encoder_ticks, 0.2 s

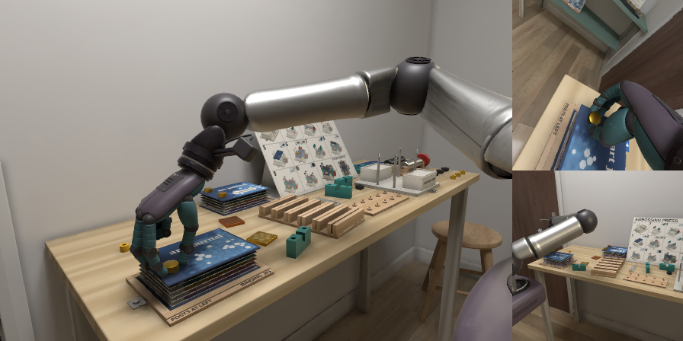R joints 37 71 86 99 -56 50 -27, 500 217 66, 0 -1 -100, 16 99 -1, 18, tips 14 31 124, 24 64 126, 6 65 125, -10 40 63, -21 39 57. Torso joints 585. Base. Camera 83 433 298, 71 -67 -21, -69 -72 -3
2467,2851,3026,3177,1415,2612,1742,18,14,31,124,24,64,126,6,65,125,-10,40,63,-21,39,57,585,0,0,2048

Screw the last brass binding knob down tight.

2460,2653,2903,3286,1313,2397,2180,3,16,41,121,23,58,124,6,60,123,-10,40,60,-20,39,56,584,0,0,2048
